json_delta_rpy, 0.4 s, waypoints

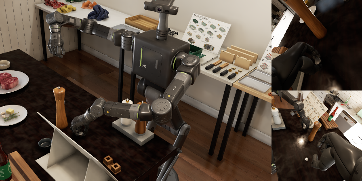R 373 -401 301, -16 20 -97, 76 64 0, 15, tips 17 26 107, 18 68 107, 6 44 74, -10 40 66, -21 39 60. L 517 -68 25, -1 0 -100, -52 85 0, 18, tips 15 -30 124, 23 -62 125, 6 -63 126, -9 -40 61, -21 -39 55. Base. Camera 1270 932 1056, -65 -56 -52, -68 73 7

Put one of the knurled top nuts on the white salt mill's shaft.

{"right": {"position": {"x": -0.1, "y": 0.1, "z": 0.1}, "rotation": {"roll": 0.0, "pitch": -0.1, "yaw": 0.0}, "thumb": {"thumb_x": 0.0, "thumb_y": 0.0, "thumb_z": 0.1}, "index": {"index_x": 0.0, "index_y": 0.1, "index_z": 0.1}, "middle": {"middle_x": 0.0, "middle_y": 0.1, "middle_z": -0.1}, "ring": {"ring_x": 0.1, "ring_y": 0.0, "ring_z": 0.1}, "little": {"little_x": 0.3, "little_y": 0.1, "little_z": -0.4}}, "left": {"position": {"x": -14.5, "y": 34.4, "z": 62.0}, "rotation": {"roll": 0.0, "pitch": 0.0, "yaw": 0.1}, "grip": 0.03, "thumb": {"thumb_x": 0.0, "thumb_y": -12.2, "thumb_z": -3.1}, "index": {"index_x": -0.8, "index_y": 4.4, "index_z": -1.1}, "middle": {"middle_x": 0.0, "middle_y": 7.0, "middle_z": -3.0}, "ring": {"ring_x": -1.0, "ring_y": 0.0, "ring_z": -3.7}, "little": {"little_x": -0.3, "little_y": -1.1, "little_z": -2.4}}, "base": {"forward": 0.0, "left": 0.1, "turn_left": 0.0}}
